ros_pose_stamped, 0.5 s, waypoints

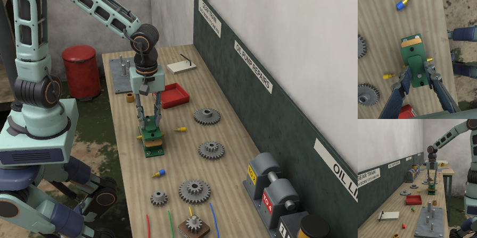R 371 -71 84, 0 0 -100, -99 -15 0, 32. Base. Camera 387 -1051 814, 6 80 -60, 100 -8 0
pose: {position: {x: 0.3715, y: -0.0709, z: 0.0841}, orientation: {x: 0.760, y: -0.650, z: 0.000, w: 0.002}}
gripper: {position: 0.0317}
base: {forward: 0.0000, left: 0.0000, turn_left: 0.000}

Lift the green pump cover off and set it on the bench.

pose: {position: {x: 0.3715, y: -0.0690, z: 0.1147}, orientation: {x: 0.760, y: -0.650, z: -0.003, w: -0.002}}
gripper: {position: 0.0204}
base: {forward: 0.0000, left: 0.0001, turn_left: 0.000}
